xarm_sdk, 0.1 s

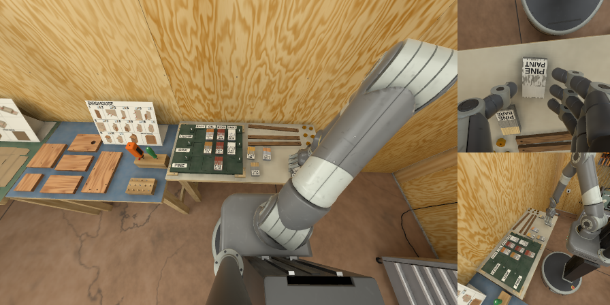R 379 -249 65, 0 0 -100, 17 98 0, 54, tips 0 -40 176, 30 38 178, 0 38 178, -30 37 178. Base. Camera 7 157 879, 50 1 -87, 1 -100 0
arm.set_servo_cartesian([379.2, -249.2, 65.4, 179.9, 0.1, 170.0])
arm.set_gripper_position(301)
arm.move_thumb(0.0, -39.6, 175.5)
arm.move_index(30.3, 37.7, 177.8)
arm.move_middle(0.0, 37.6, 177.9)
arm.move_ring(-30.3, 37.5, 177.9)
base.move(0.0, 0.0, 0.0)

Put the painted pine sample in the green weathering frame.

arm.set_servo_cartesian([379.2, -249.3, 58.9, 179.9, 0.1, 169.9])
arm.set_gripper_position(303)
arm.move_thumb(0.0, -39.5, 175.6)
arm.move_index(30.3, 37.7, 177.9)
arm.move_middle(0.0, 37.1, 178.0)
arm.move_ring(-30.3, 36.9, 177.9)
